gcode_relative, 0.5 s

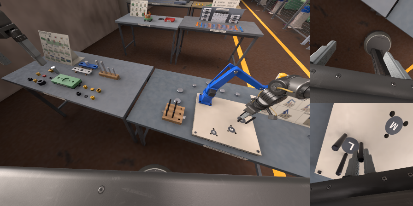R 493 -586 68, 0 0 -100, -42 91 0, 11. L 420 435 492, 0 0 -100, 0 -100 0, 110. Base. Head 2 52. Camera 125 2 671, 61 2 -79, 3 -100 0

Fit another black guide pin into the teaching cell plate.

T1 G91 G1 X0.3 Y-0.1 Z0.3 A0.0 B0.0 C0.0 S28.1
